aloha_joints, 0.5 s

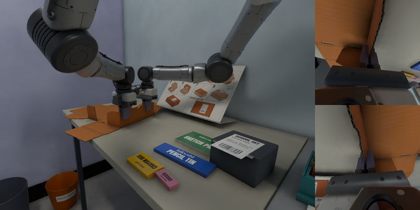R joints 28 12 -37 72 25 -89 -72, 527 -143 54, 0 0 -100, 98 20 0, 3. L joints 44 9 -74 68 44 -79 -21, 495 9 52, 1 1 -100, -98 -20 -1, 3. Torso joints 496. Base. Camera -85 368 260, 70 -67 -23, -69 -72 1
[0.763, 0.149, -1.298, 1.187, 0.776, -1.377, -0.363, 0.03, 0.490, 0.207, -0.641, 1.256, 0.434, -1.558, -1.260, 0.03, 0.496, 0.000, 0.000, 0.000]

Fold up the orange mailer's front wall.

[0.746, 0.145, -1.299, 1.209, 0.767, -1.386, -0.328, 0.00, 0.483, 0.226, -0.646, 1.278, 0.437, -1.571, -1.277, 0.00, 0.496, 0.000, 0.000, 0.000]
